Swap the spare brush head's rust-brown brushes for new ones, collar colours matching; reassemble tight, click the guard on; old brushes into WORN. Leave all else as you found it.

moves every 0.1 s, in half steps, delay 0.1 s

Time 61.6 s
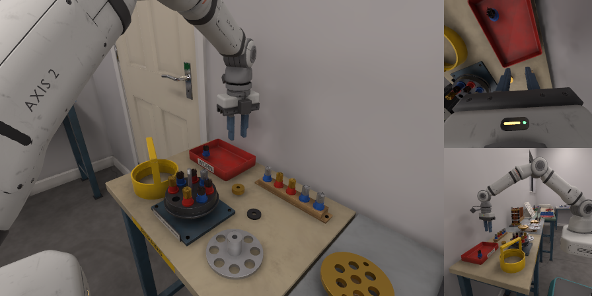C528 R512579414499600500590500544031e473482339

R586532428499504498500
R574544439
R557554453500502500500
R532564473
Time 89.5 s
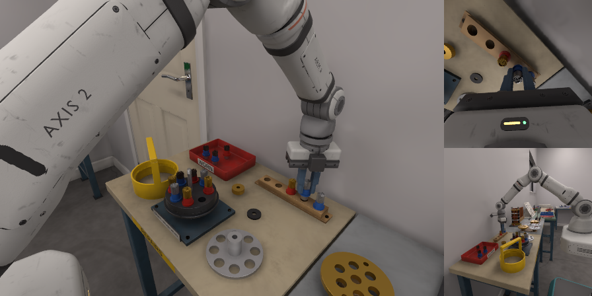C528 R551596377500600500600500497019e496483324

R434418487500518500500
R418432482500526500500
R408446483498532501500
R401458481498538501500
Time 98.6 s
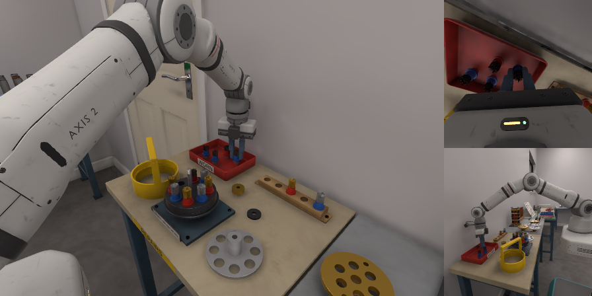C528 R510603428500600500595500468019e476502352

hold
hold
R499492498
R499474498
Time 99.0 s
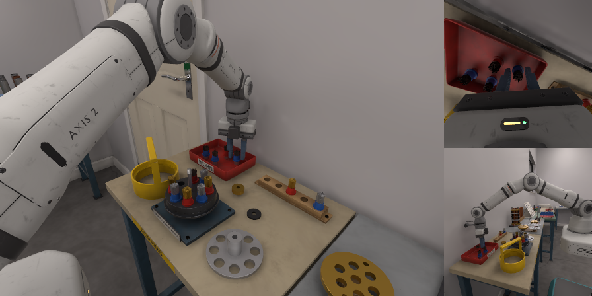C528 R510603428500600500595500468031e476502352

R500452500
R500436500
R503434495
R512446483500498500500
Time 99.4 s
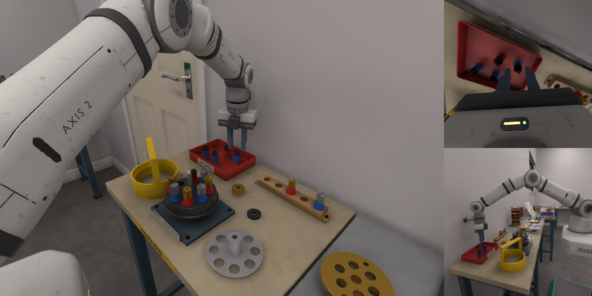C528 R510593428500600500595500468031e475498350

R529456466500496500500
R546462446498494501500
R558462429500492500500
R566468419500488500500
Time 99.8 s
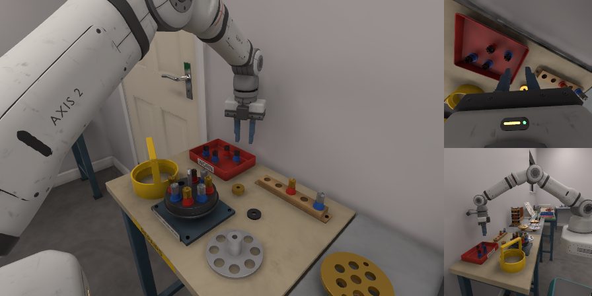C528 R517584420500600500596500471031e477491345

R567472415500486500500
R569478417500486500500
R569482414499486498500
R569488414499486498500
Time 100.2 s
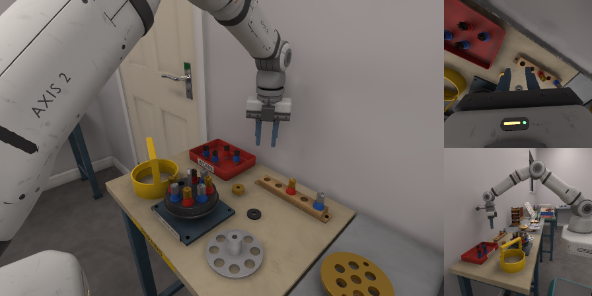C528 R530579403500600501598500480031e482482334

R569494414497484500500
R570502416498484501500
R570510416500486500500
R567524418500488500500
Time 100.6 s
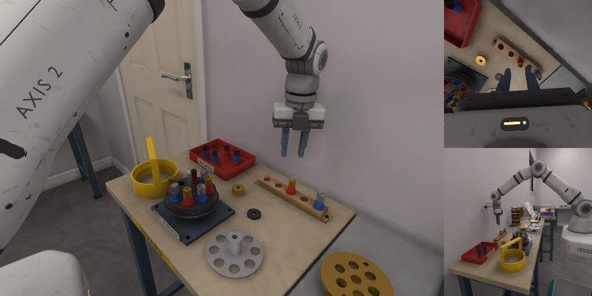C528 R545578386500600500600500491031e488478325

R561538423499490498500
R550558438499494498500
R535572455500496500500
R519580476500498500500
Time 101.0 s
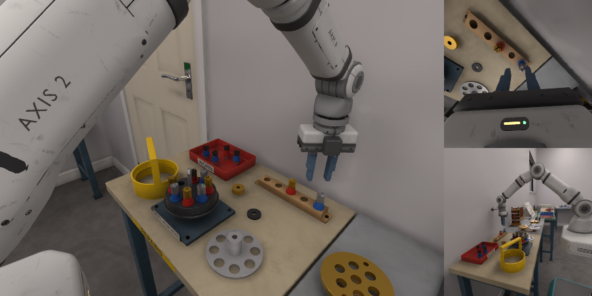C528 R556587371500600500600500497031e495479319

R508576491
R502558499
R500536500
R500518500
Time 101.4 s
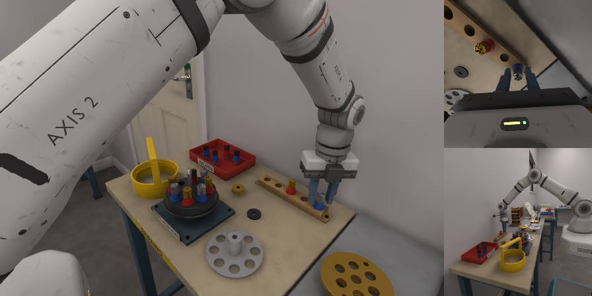C528 R558601369500600500600500497031e501486321

hold
hold
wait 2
R500498500500500500482
hold
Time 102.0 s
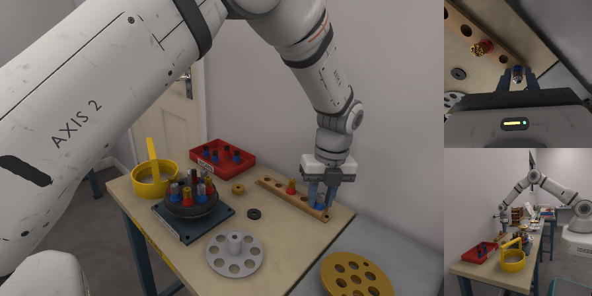C528 R558603370500600500600500497031e501487322

hold
hold
hold
R499484498
R497464500500500500493
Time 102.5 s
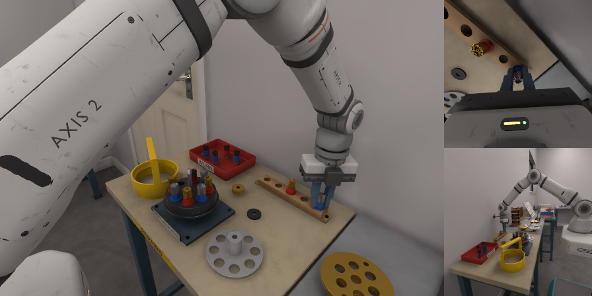C528 R558602370500600500600500497019e501487322

R490436501500500500504
R480418504500502500500
R457412505500508500500
R433418507500514500500
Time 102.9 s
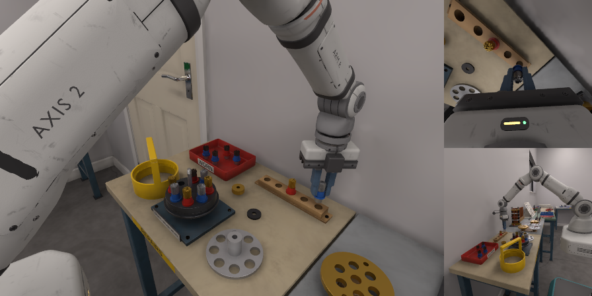C528 R556592370500600500600500497019e497481319

R414432509500518500500
R404446512498522501500
R398458512498528501500
R394466513501530502500
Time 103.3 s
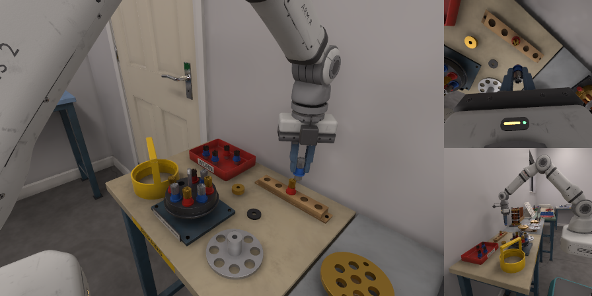C528 R540577372501600500599499485019e485469316

R392472511501534502500
R391478513501536502500
R391484513498536501500
R389488514498536501500
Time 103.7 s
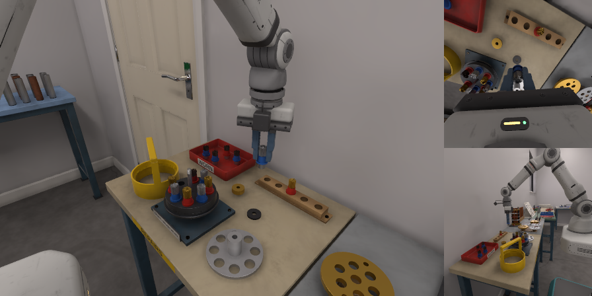C528 R519571374501600500593500462019e471461312

R389492514501536502500
R389498514501534502500
R391504513501532502500
R391510513498528501500
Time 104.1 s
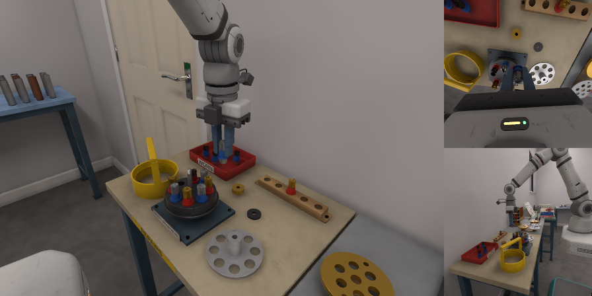C528 R496570377501600500581500441019e460456310

R399520513498524501500
R412530510501518502500
R441542507501510502500
R471550503
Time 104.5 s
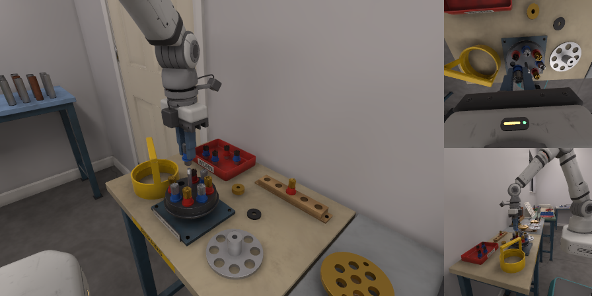C528 R476574379501600500569499428019e453455312

R491552502
R498546501500502500500
R500528500
R500512500
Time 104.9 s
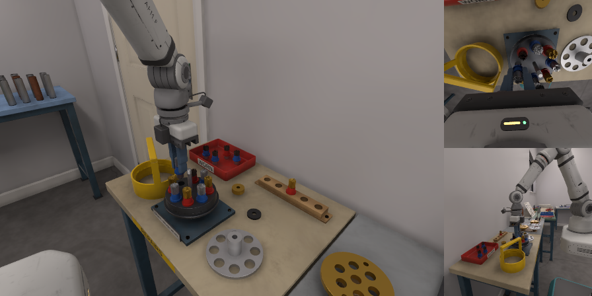C528 R472584380500600500568500427019e453458318

hold
hold
R500508500
R502518499
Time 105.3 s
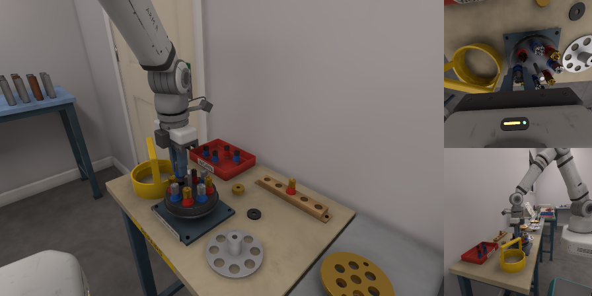C528 R472585380500600500568500426019e453459319

R502524499
R500524500
R500522500
R500518500
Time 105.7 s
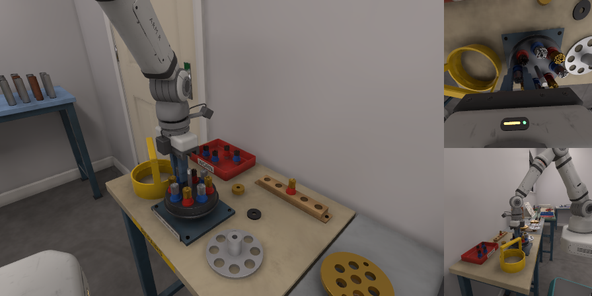C528 R472590380500600500568500426019e454461321

R500510500
R500504500
hold
hold
R500500500
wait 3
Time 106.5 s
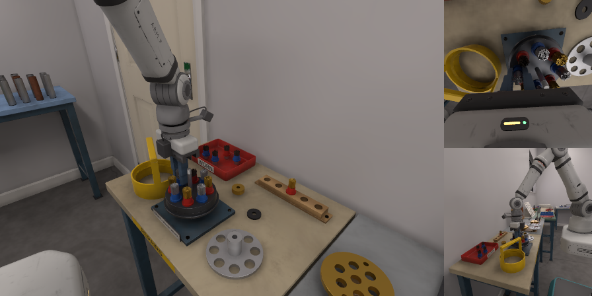C528 R472591380500600500568500426019e455461322

R500500500500500500512
hold
hold
hold
R500494500
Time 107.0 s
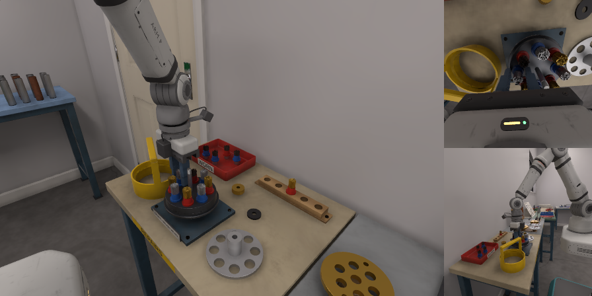C528 R472591380500600500568500426031e455461323

R500478500
R504460502500508500500
R510444502500522500500
R515444506500538500500
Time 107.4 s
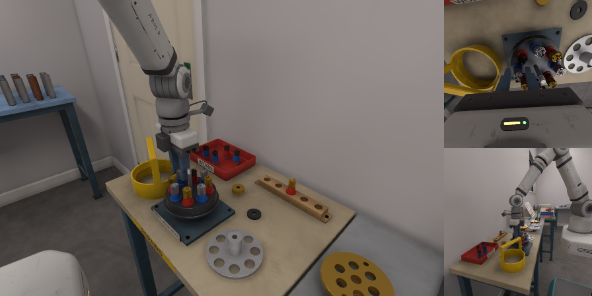C528 R473586380500600500565500424031e454460320

R518462506500556500500
R519486507500568500500
R522506508500574500500
R522522508500568500500
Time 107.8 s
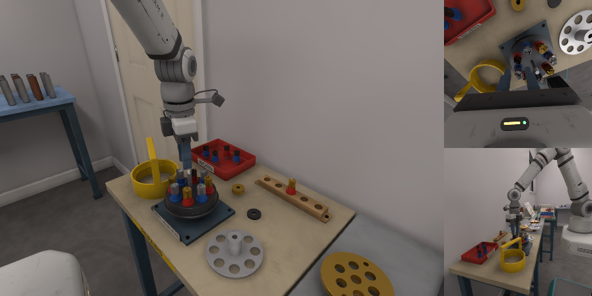C528 R476580381500600500530500405031e454458316

R518542506500554500500
R512552505500536500500
R507548502
R503534500
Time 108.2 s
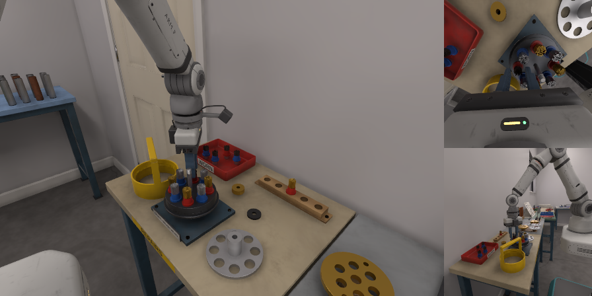C528 R480588383500600499496499400031e457461322

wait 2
R500500500
hold
R500500500500500500482
hold
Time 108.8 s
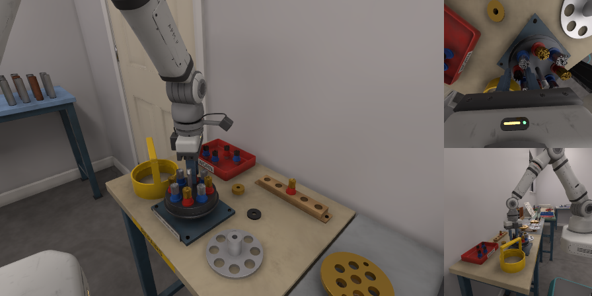C528 R480591383500600500496500400031e459463324

hold
hold
R500498500
R500484500
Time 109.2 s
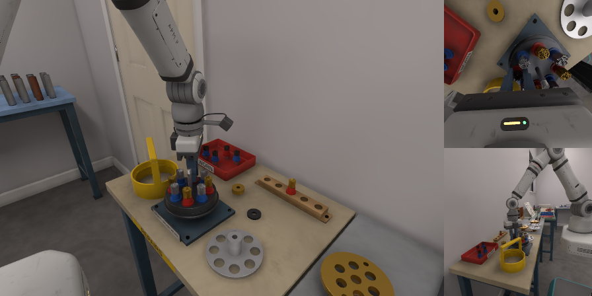C528 R480591383500600499496500400019e459463324

R500466500500500500493
R502448506501500502504
R506438513
R518446532500500500500
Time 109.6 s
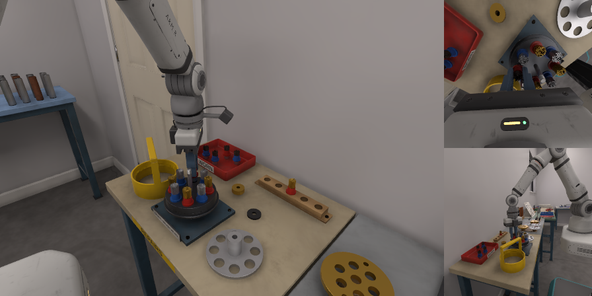C528 R480586383500600500496500400019e457461321

R529464551
R540494570
R548516583500502500500
R549536587
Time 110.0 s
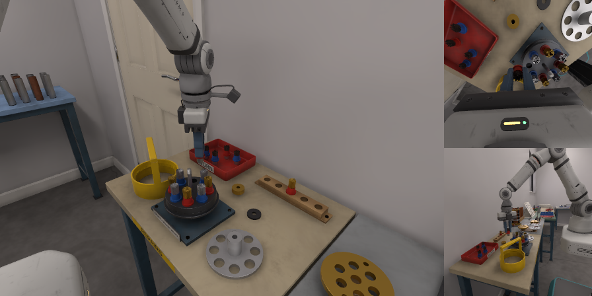C528 R485578392500600500496500400019e459463323

R548546585
R545558579
R542564572
R533568558
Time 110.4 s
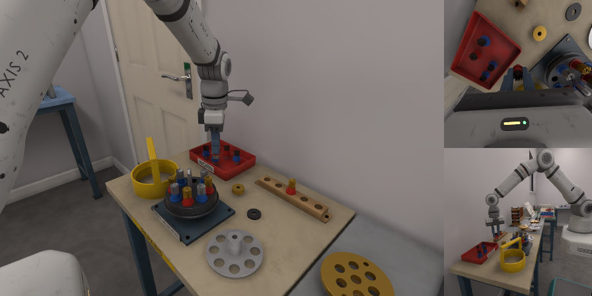C528 R495587409500600499495499400019e466477338

R524568545
R513556525
R506540511
R501520502
